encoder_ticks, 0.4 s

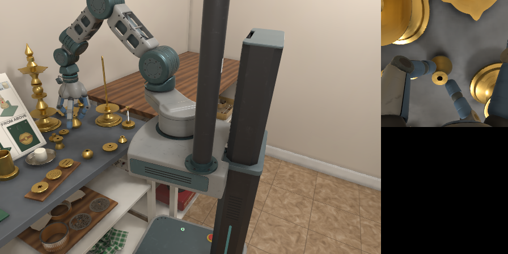R joints 43 -42 40 102 0 38 152, 579 -126 19, 0 0 -100, -90 -44 0, 29, tips 0 -33 158, 124 0 138, 0 15 158, -124 0 138. Torso joints 595. Base. Camera -184 729 579, 24 -84 -49, -95 -30 6
2543,1572,2501,3213,2048,2480,3782,29,0,-33,158,124,0,138,0,15,158,-124,0,138,595,0,0,2048

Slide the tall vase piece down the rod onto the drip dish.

2542,1573,2504,3214,2049,2475,3782,13,0,-26,157,124,0,138,0,6,158,-124,0,138,595,0,0,2048
